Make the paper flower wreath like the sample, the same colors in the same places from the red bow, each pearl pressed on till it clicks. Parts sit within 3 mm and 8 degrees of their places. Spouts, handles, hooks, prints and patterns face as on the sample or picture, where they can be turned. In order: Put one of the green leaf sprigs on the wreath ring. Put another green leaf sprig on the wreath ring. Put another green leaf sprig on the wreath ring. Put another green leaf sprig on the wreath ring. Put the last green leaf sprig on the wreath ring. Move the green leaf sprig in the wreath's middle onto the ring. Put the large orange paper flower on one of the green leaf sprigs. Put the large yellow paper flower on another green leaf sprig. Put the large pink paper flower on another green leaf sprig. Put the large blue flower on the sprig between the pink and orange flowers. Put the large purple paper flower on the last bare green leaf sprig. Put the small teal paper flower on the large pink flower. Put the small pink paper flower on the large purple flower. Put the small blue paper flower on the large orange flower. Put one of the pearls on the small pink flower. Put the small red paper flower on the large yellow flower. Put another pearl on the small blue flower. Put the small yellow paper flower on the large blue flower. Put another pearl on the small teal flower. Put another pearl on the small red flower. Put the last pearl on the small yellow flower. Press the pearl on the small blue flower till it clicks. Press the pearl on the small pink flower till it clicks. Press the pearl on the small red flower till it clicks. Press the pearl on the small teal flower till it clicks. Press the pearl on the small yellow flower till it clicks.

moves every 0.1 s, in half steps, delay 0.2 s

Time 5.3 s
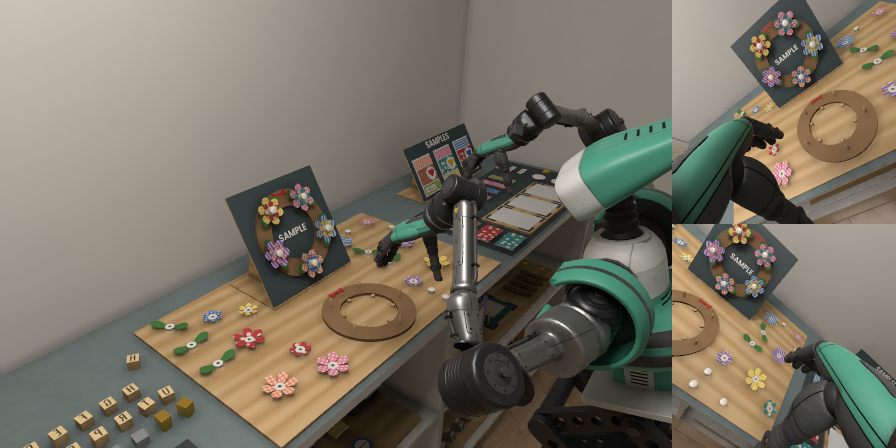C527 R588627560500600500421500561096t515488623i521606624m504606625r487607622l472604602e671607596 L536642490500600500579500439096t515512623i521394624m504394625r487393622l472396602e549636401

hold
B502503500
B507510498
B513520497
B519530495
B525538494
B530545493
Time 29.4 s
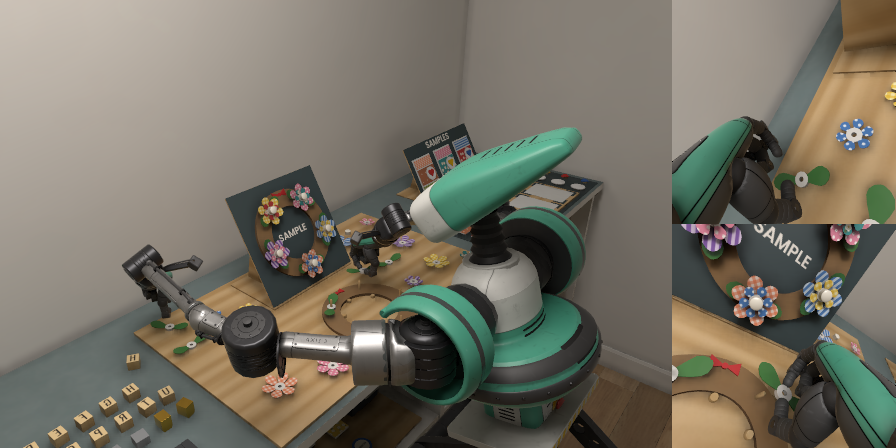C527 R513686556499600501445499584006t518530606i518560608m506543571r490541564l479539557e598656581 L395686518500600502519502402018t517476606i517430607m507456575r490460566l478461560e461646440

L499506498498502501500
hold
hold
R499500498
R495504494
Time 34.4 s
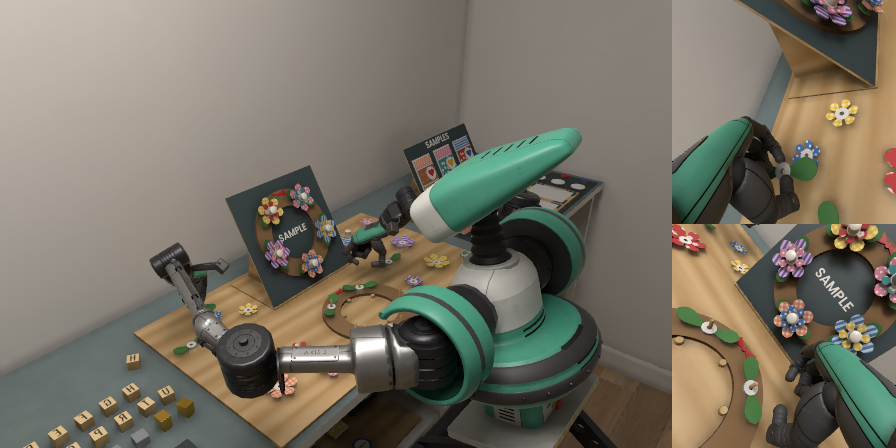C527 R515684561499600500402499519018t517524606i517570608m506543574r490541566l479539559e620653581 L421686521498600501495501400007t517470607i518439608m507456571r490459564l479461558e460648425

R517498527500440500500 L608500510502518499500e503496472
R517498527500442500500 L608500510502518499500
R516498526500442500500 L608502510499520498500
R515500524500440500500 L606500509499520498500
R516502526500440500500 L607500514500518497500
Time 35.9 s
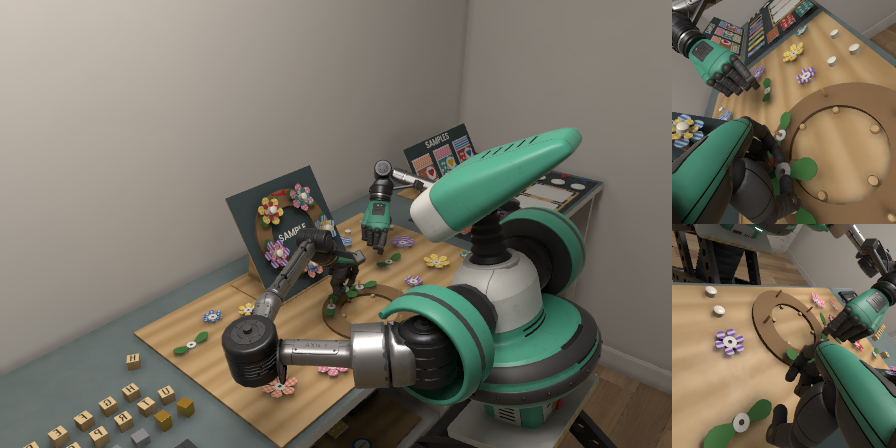C527 R527685582499600497486497401018t517524606i517570608m506543574r490541566l479539559e604656582 L505686536500600502446501416007t517470606i518439607m507456571r490459564l479461558e461649435

R511516517503444500500e466462499 L593500535502516499500t500499499e522500575
R507516512502452499500e473462499 L581500530502516499500
R504516507502462499500e477464498 L566500524502512499500
R503512503500474500500e483476498 L545498517500508500500
R501506502500484500500e490486498 L526498510500504500500
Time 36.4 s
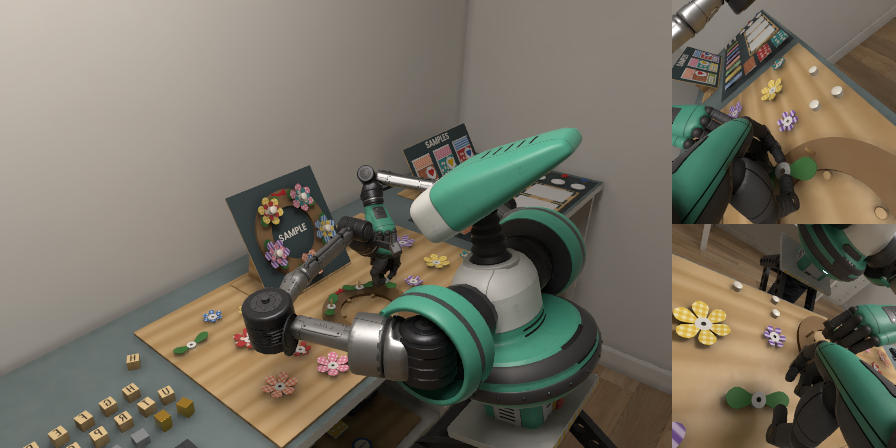C527 R530689587501600498535498407018t517524606i517570608m506543574r490541566l479539559e595647582 L530687545500600501434501425007t517470606i518439608m507456571r490459564l479461558e466649455

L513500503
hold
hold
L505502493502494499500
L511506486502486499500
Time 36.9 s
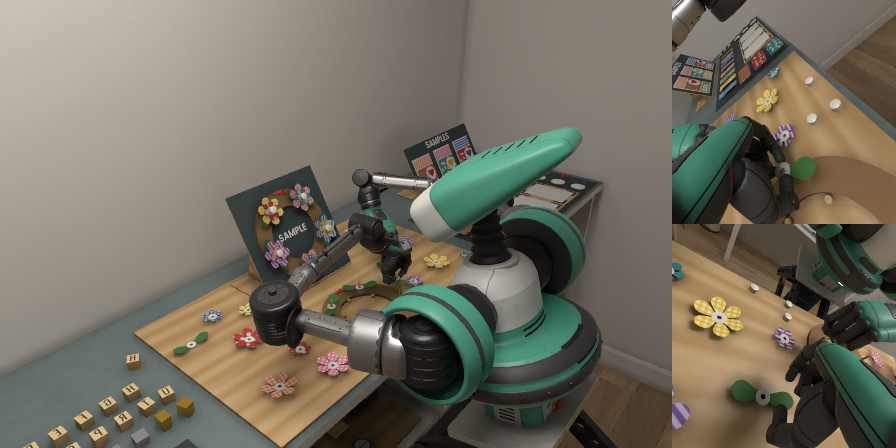C527 R530690587501600498545498411018t517524606i517570608m506543574r490541566l479539559e592643581 L535687547500600501432501427007t517470606i518439608m507456571r490459564l479461558e469648461

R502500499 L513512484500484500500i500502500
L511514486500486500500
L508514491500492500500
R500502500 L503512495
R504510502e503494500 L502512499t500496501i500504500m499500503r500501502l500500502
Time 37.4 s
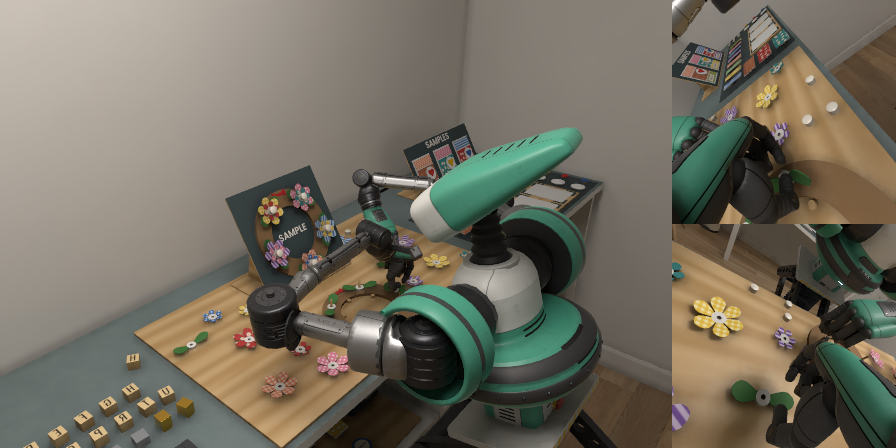C527 R530690587501600498545498411018t517524606i517570608m506543574r490541566l479539559e592644581 L537690543501600502441502419005t517469606i518441608m507456571r490459564l479461558e468649459

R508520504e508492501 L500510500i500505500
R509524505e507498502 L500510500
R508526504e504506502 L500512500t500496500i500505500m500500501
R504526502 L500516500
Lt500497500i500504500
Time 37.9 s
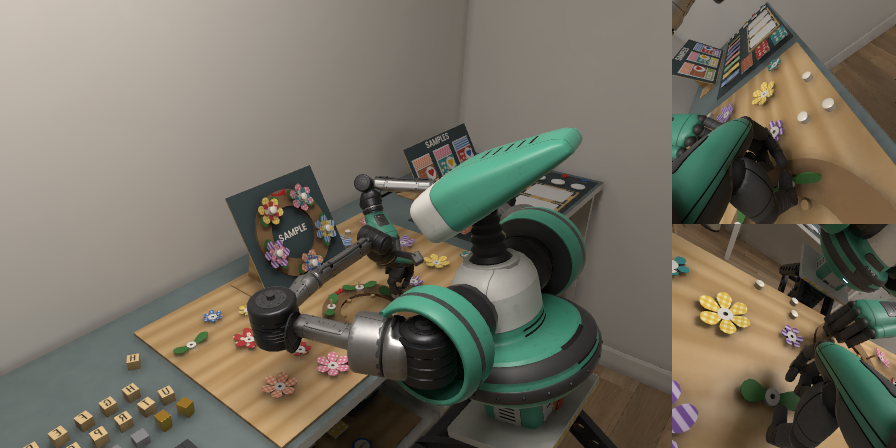C527 R532695588501600498545498411018t517524606i517570608m506543574r490541566l479539559e593643581 L538693543501600502441502419000t517465607i519445608m506457574r490460566l479461560e468650459

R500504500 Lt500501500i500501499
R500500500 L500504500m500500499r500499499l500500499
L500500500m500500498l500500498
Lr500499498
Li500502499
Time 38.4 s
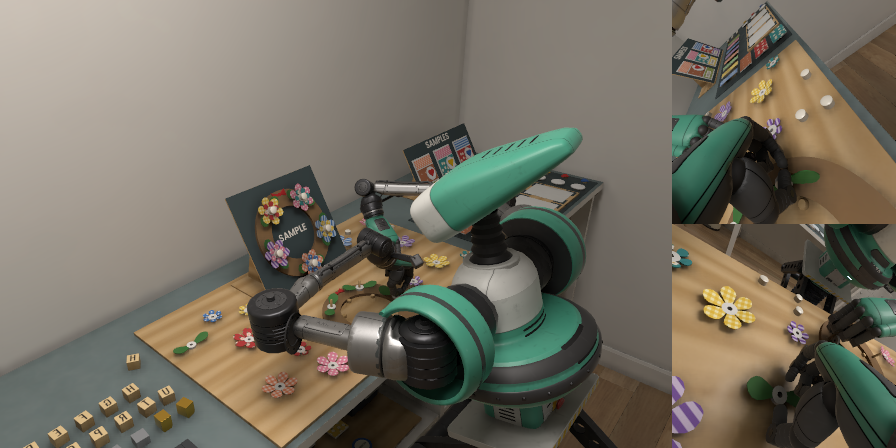C527 R532698588501600498545498411018t517524606i517570608m506543574r490541566l479539559e593644581 L537694543501600502441502419000t517464606i519447608m506457573r490460565l479461559e468651459

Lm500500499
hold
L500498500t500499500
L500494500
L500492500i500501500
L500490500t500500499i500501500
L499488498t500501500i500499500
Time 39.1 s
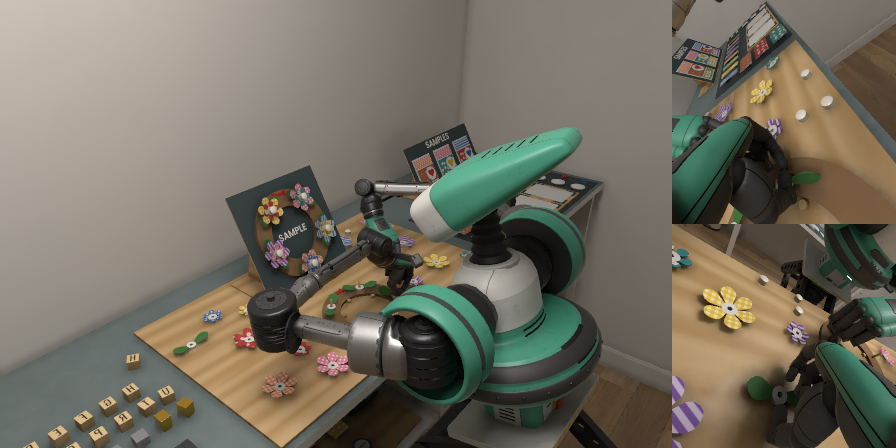C527 R532698588501600498545498411018t517524606i517570608m506543574r490541566l479539559e594644581 L537693543501600502441502419000t517464606i519447608m506457571r491459564l479461558e468650459

L497484500t500502500i500498500
R500502500 L491486502t500506502i499491500m500500501r500500501l500500501
R500508500 L485490504t500509501i499488500m500500502
R500512500500498500500 L484494505t500507500r500500502
R500512500 L487498503t500502500i499494500m500500502l500500501
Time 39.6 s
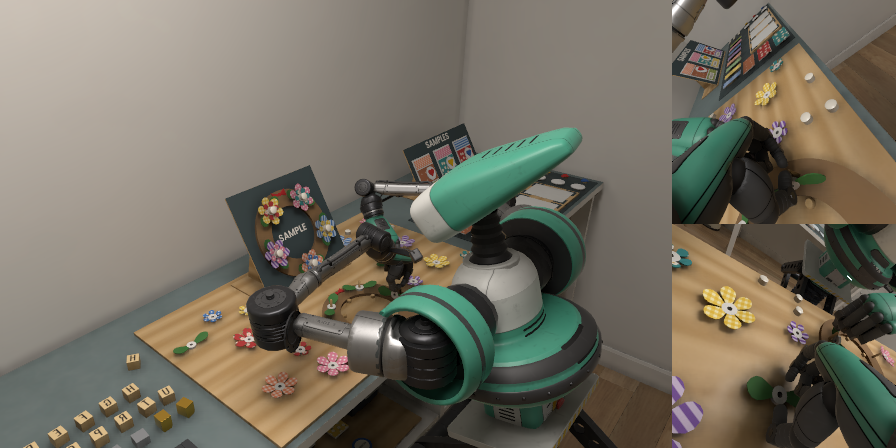C527 R532698588501600498545498411018t517524606i517570608m506543574r490541566l479539559e594644581 L537690544501600502441502419001t517466606i519445608m506457571r491459564l479461558e468649459

R500508500 L491500502r500501501
R500504500 Lt500499500
Ri500501500
hold
hold
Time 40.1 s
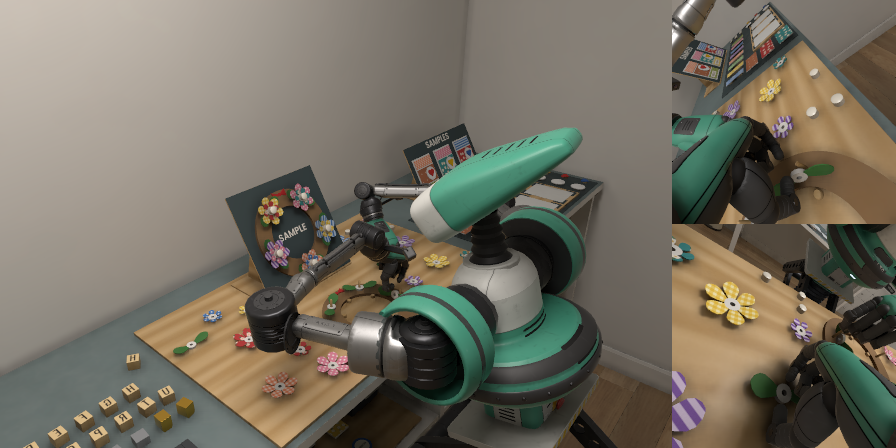C527 R532700588501600498546498411018t517524606i517570607m506543574r490541566l479539559e593645581 L533690544501600502441502419011t517472607i517434608m506457574r491460566l478461559e467649458

Rt501500501 L499504498500506500500
L499508498500512500500
L499514498500510500500
L499518498499508498500
L499520498
L500518500
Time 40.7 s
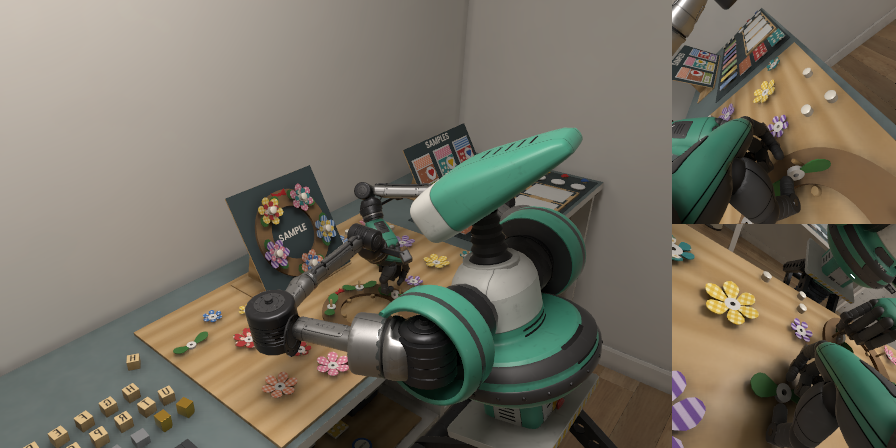C527 R532700588501600498546498411017t517524606i517570607m506543574r490541566l479539559e593645581 L533692544501600502436502423011t517472607i517434608m506457574r491460566l478461559e467651457

L500514500
Ri499501501 L500508500
L500504500
hold
hold
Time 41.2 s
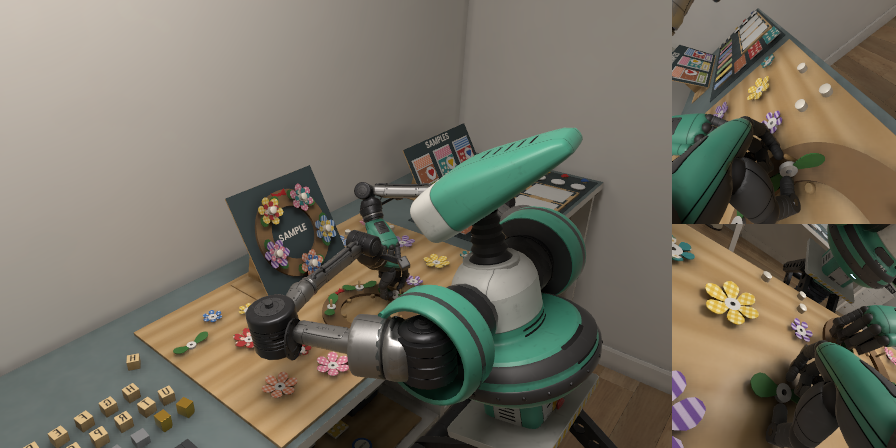C527 R532700588501600498546498411017t517524606i517570607m506543574r490541566l479539559e593645581 L533696544502600501435502424011t517472607i517434608m506457574r491460566l478461559e467653457

Rt501505500i501495500 Lt500495500i500505500
hold
Li501506500
Ri500495500 Li501506500
Li501506500
Rt500502500i500496500 Lt500499500i500506500
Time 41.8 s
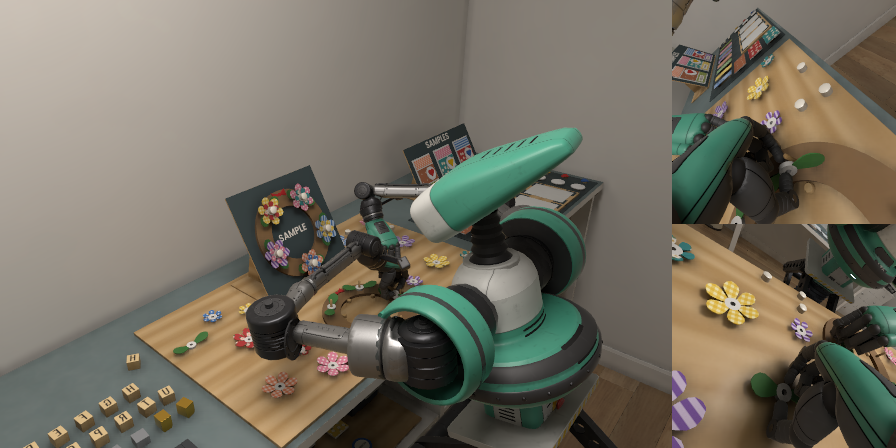C527 R532700589501600498546498411011t517528606i518565607m506543574r490541566l479539559e593645581 L533696544502600501435502424004t517467607i518439608m506457574r491460566l478461559e467653457

Rt500503500i501496500 Lt500498500i500506500
Rt500499500i500499500 Lt500497500i500505499
Rt500499500m500500499r500500499l500500499 Lt500496500
Rm500500498 Lt500500499
Rt500501500i500499500r500500498l501500498 Li500502499m500500499r499500499l501500499
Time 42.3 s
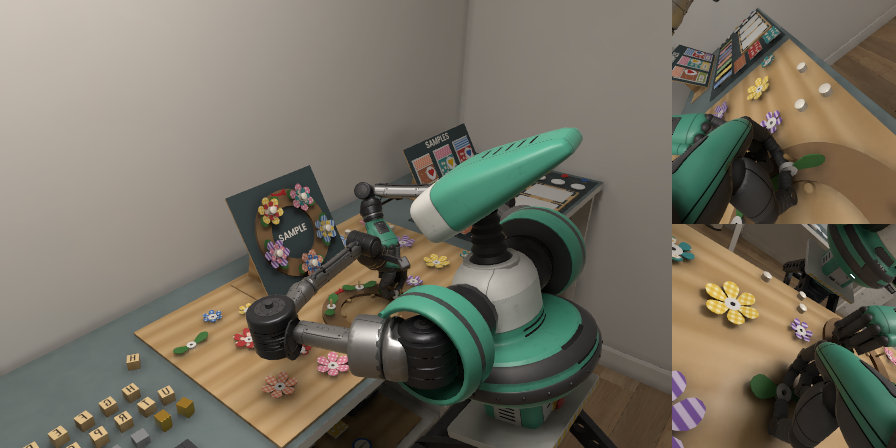C527 R532700588501600498546498411008t517529606i518562608m506543574r490541566l479539559e593645581 L533696544502600501435502424000t517465607i519446609m506457574r491460566l478461559e467653457

Rm500500498 Lm500500498r499499498
Lt501499499
Ll500500499
Lm500500499
hold
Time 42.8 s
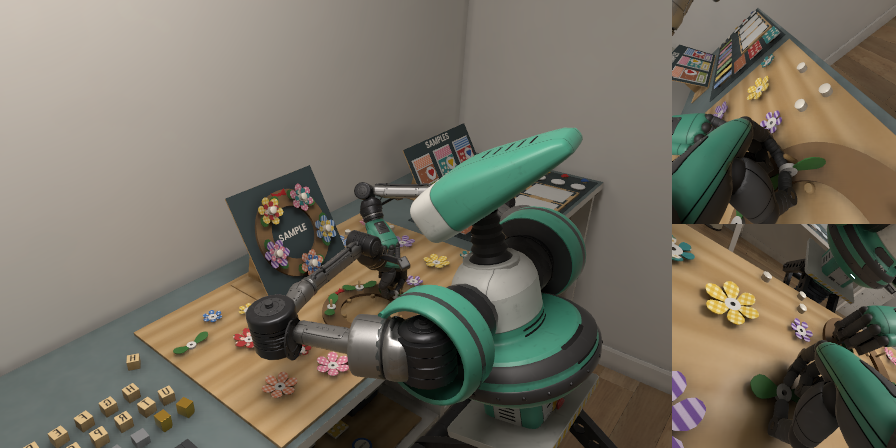C527 R532700588501600498546498411008t517529606i518562607m506543572r490541564l479539557e593645581 L533696544502600501435502424000t517465606i519448608m506457572r490459564l479461558e467653457

Lt500499500
hold
hold
R500500500 L500494500
R500498500 L499490498
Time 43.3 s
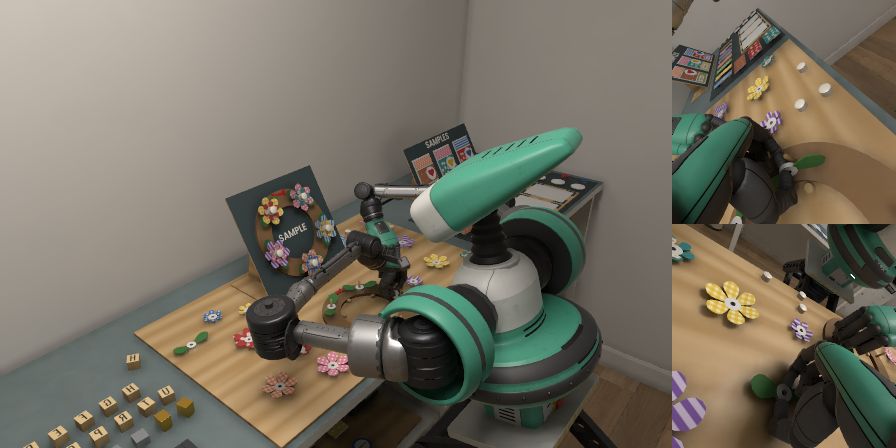C527 R532700588501600498546498411008t517529606i518562607m506543572r490541564l479539557e593645581 L533696544502600501435502424000t518465606i519448608m507457571r490459564l479461558e467653457

R500496500 L496484498
R502492499 L491482495
R502488499 L476484483e489488478
R500486500 L462490472e484490461
R500480500 L450496464
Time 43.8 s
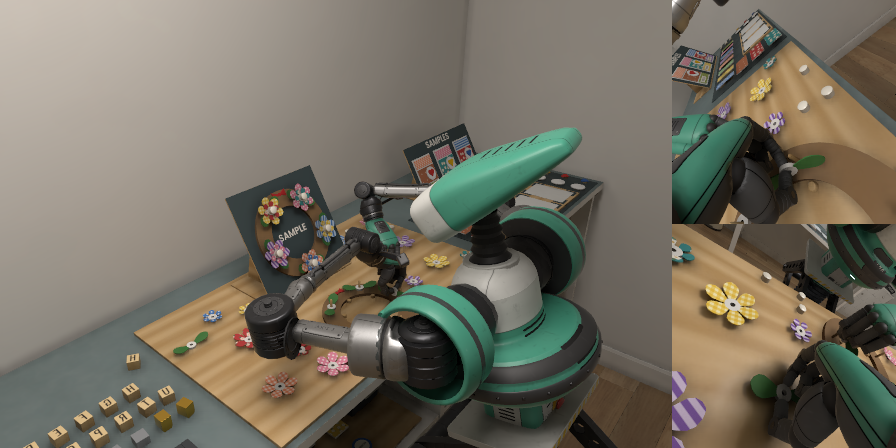C527 R532699588501600498546498411008t517529606i518561608m506543572r490541564l479539557e593645581 L531693543501600501435502424000t518465606i519448608m507457571r490459564l479461558e466652455

R500476500 L443502459
R500474500 L450512464
R502474499t501501500 L462520472
R502478499 L477520485
R500484500 L491518495
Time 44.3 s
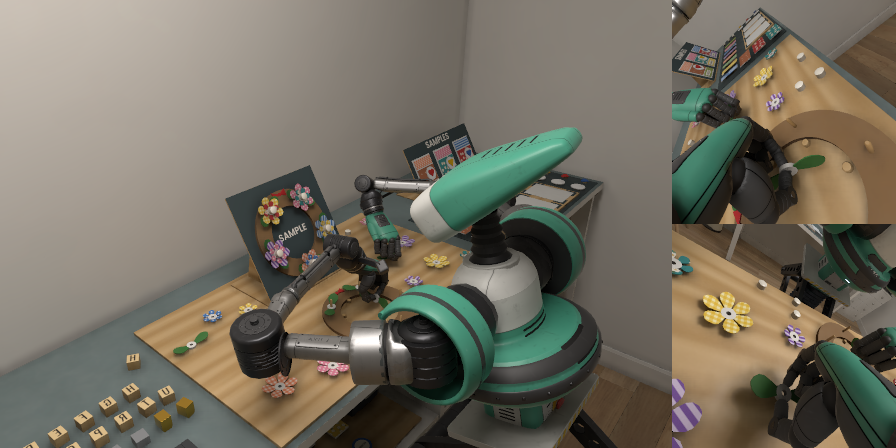C527 R532694588501600498546498411008t517529606i518561608m506543572r490541564l479539557e594643581 L518694534502600502435502424000t518465606i519448608m507457571r490459564l479461558e462653440

R500492500i500498500 L499514498
L500512500
hold
Lt500501500i500499500
Lt500502500i500498500
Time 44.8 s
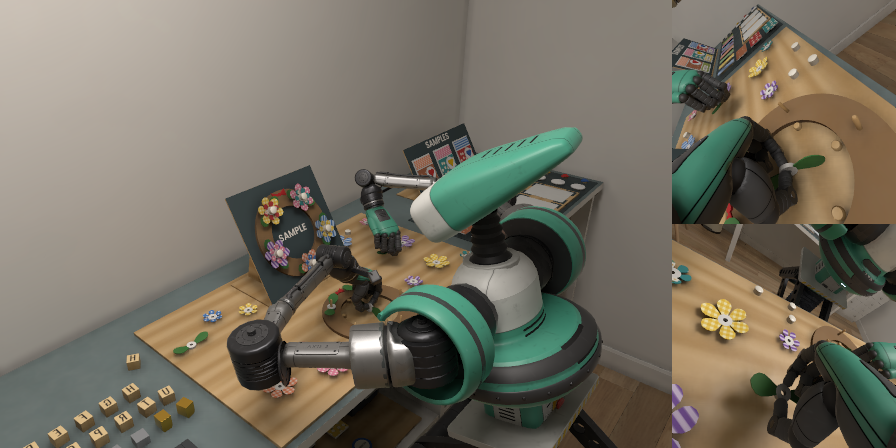C527 R532691588501600498546498411007t518530606i518561608m506543572r490541564l479539557e594642581 L516698532502600501435502424000t518465606i519448608m507457571r490459564l479461558e462655439

Lt500503500i500497500
Rt499501499i500498499 Lt500503500i499497500
Lt500506501i499490500m500500501r500500501l500500501
Rt499501500 Lt499510500i498486500m500500502
Rt500501500 Lt499509500i498487499r500500502
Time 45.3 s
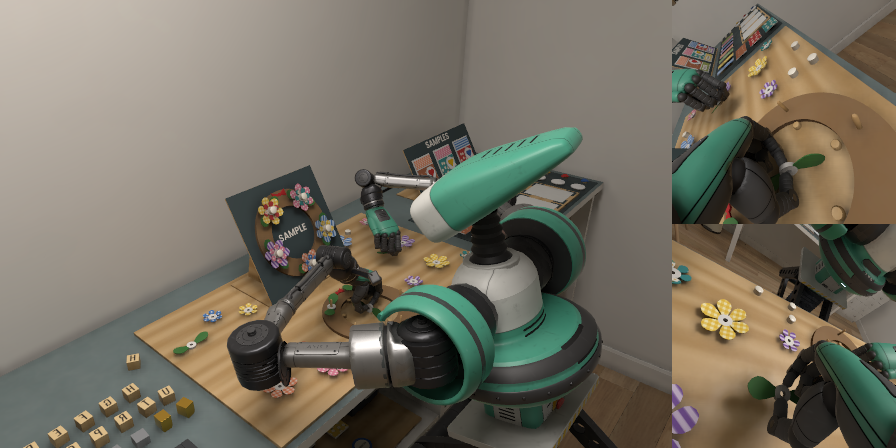C527 R532691588501600498546498411007t518530606i518560608m506543572r490541564l479539557e594642581 L516698533502600501435502424002t518468606i519445608m507457571r490459564l479461558e462655439

Lt499504500m500500502l501500501
hold
Lt500498500i500499500
hold
hold
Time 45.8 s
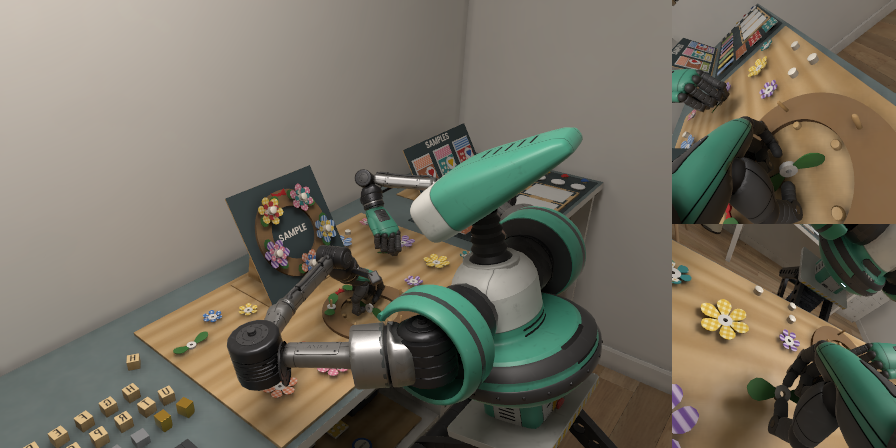C527 R532691588501600498546498411006t518531607i518560608m506543572r490541564l479539557e594642581 L516698533502600501435502424018t517477607i517430607m507457574r490459566l479461559e462655439

hold
L505500506
L512500511
L514500514
L514500514
L513500516
L510498512
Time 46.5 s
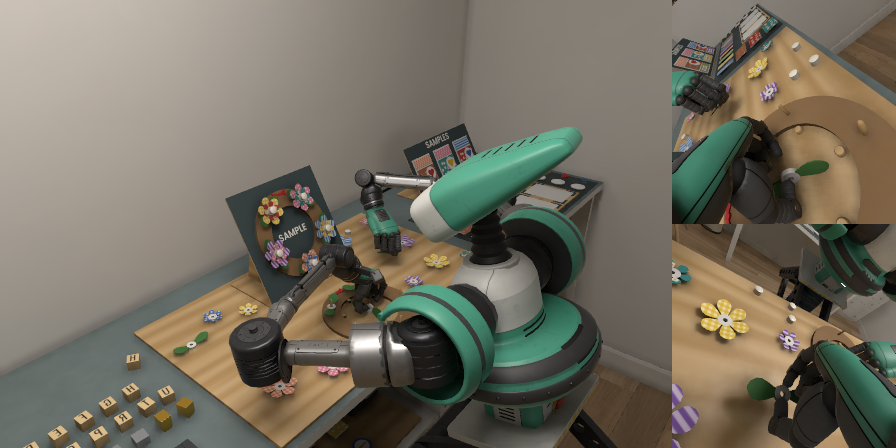C527 R532691588501600498546498411006t518531607i518560608m506543572r490541564l479539557e594642581 L518698535502600501435502424018t517476607i517430608m507457574r490459566l479461559e463655443

L505496506
L503494500e500490503
L499484496
L494472492
L492468491
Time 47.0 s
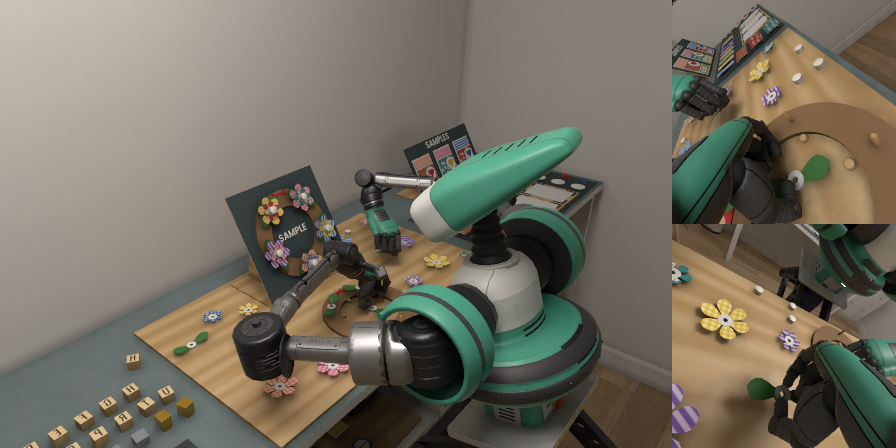C527 R532691588501600498546498411006t518531607i518560608m506543572r490541564l479539557e594642581 L520697537501600501435502424018t517476607i517430608m507457574r490459566l479461559e463654445

L492472491
L494482492
L495490494
hold
hold
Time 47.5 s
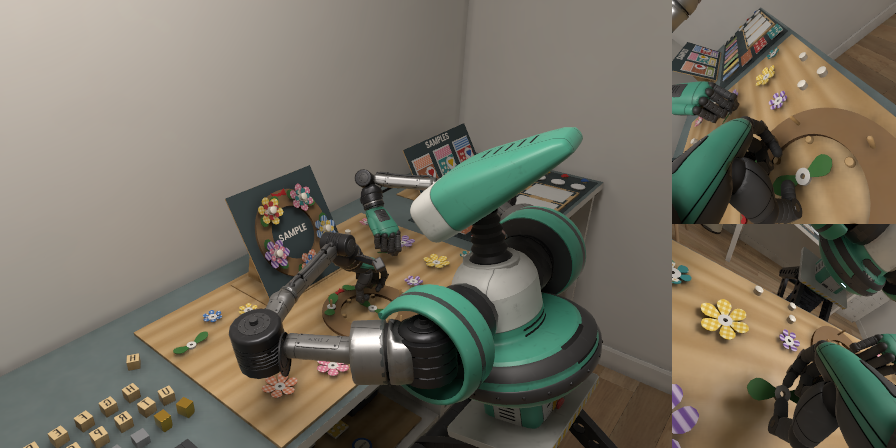C527 R532691588501600498546498411006t518531607i518560608m506543572r490541564l479539557e594642581 L518691535502600501435502424018t517476607i517430608m507457574r490459566l479461559e462652443

hold
R499490496 L502488499
R500482487 L500478500501498502500
R501478466 L492468496501494502500
R500480443e515488503 L480464491500490500500
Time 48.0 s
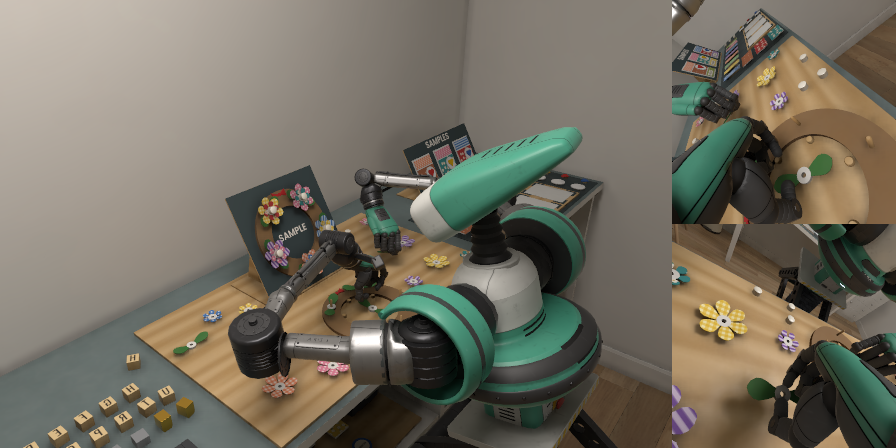C527 R532690588501600498546498411006t518531607i518560608m506543572r490541564l479539557e594642581 L518689535501600501435502424018t517476607i517430608m507457574r490459566l479461559e462651443

R500484420 L455468483500482500500
R499492403500498500500 L429478476500476500500
R498496393 L411488470500470500500e493488431
R498498390 L403496466499468498500e496488426
R500500392 L398498464500466500500
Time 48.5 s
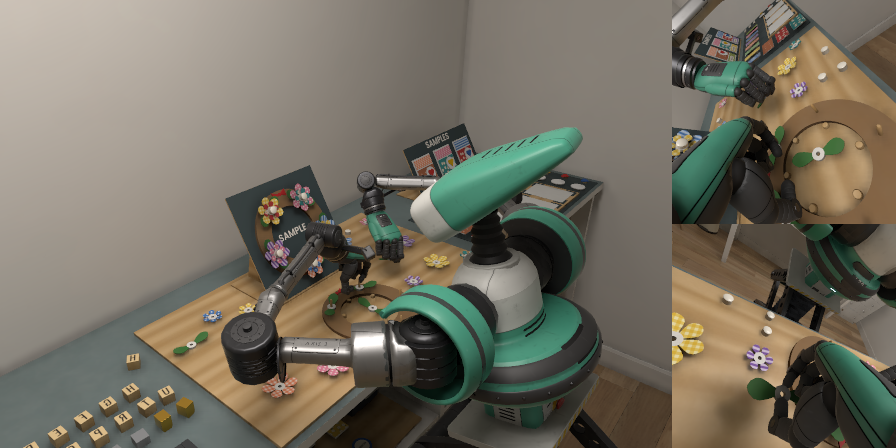C527 R532686565501600499547499412006t518531607i518560608m506543572r490541564l479539557e598640582 L503682530501600502451502413018t517476607i517430608m507457574r490459566l479461559e460647431

R498502390497498500500 L396500464498466501500
R498502390e480498498 L396500464498466501500
R498500390e473492496 L397498465500466500500
R498498393498500501500e469496494 L397498465500466500500
R498498396e462498492 L397498465500466503500
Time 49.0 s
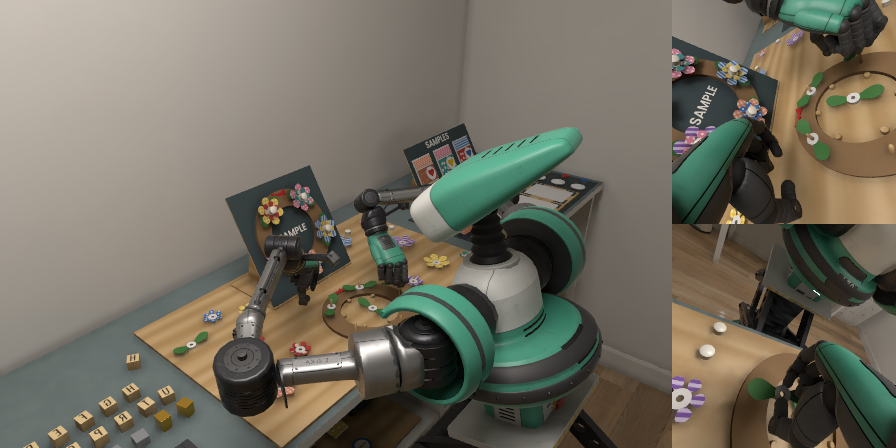C527 R532686539502600499548499412006t518531607i518560608m506543572r490541564l479539557e596640582 L478682521501600502478502403018t517476607i517430608m507457574r490459566l479461559e461646416

R499500410498498501500e461500490 L398500464500466503500
R499502429e467500491 L397500465500466500500
R498500450 L397498465500464500500
R499500470 L398500464498464501500
R500500487 L397500465498466501500
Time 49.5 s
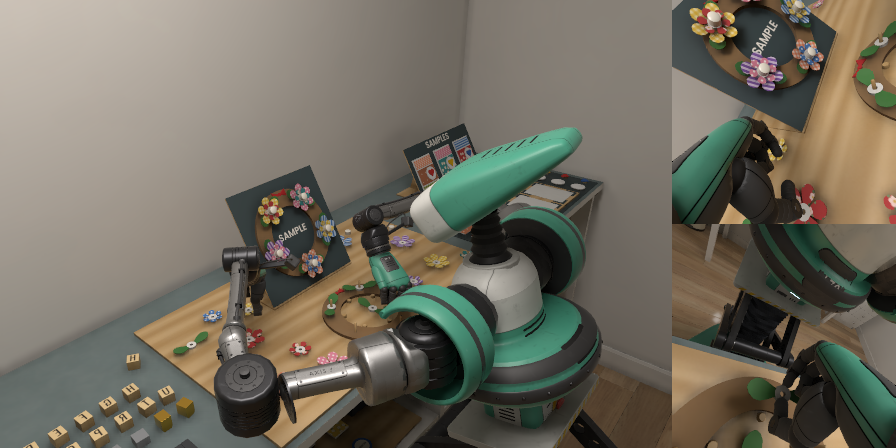C527 R531686515501600499549499413006t518531607i518560608m506543572r490541564l479539557e586639580 L449681512500600502510502401018t517476607i517430608m507457574r490459566l479461559e463645405

L397502465500466500500
L400510466501466502500e500496497
L405518469500468503500
R502498499 L422526474500472503500
L444532481501478502500
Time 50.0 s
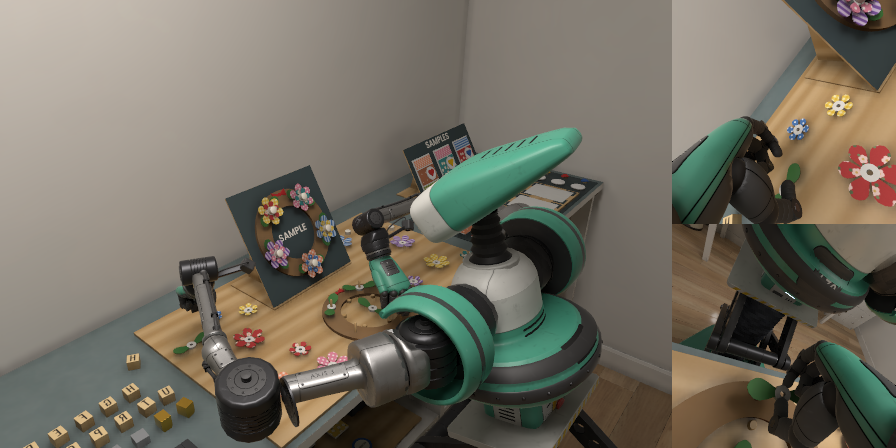C527 R531687512501600499548499412006t518531607i518560608m506543572r490541564l479539557e584639579 L421683503500600502542502409018t517476607i517430608m507457574r490459566l479461559e464645403

L470532488500484500500
R500500500 L489522496498490501500
L497512500
hold
hold
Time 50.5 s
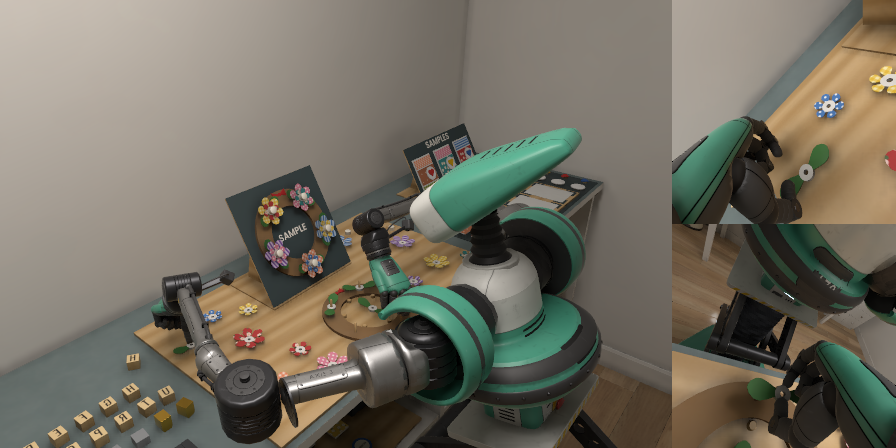C527 R531686512501600499548498412006t518531607i518560608m506543572r490541564l479539557e584640579 L410690499499600501556502417018t517476607i517430608m507457574r490459566l479461559e464647404

hold
R505504503510500502500
R509508505521502506500
R511512507523502507500
R509514505519502505500
R507514502513502503500e497488497
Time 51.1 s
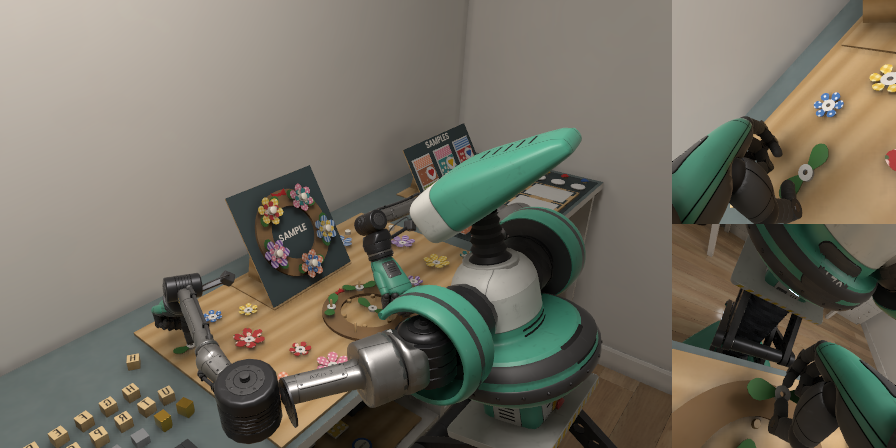C527 R532687513499600506548506412006t518531607i518560608m506543572r490541564l479539557e584638579 L410691499499600501556502417018t517476607i517430608m507457574r490459566l479461559e464647404

R503512500507500502500
R502508499
R502506499
R501506502
R501506502
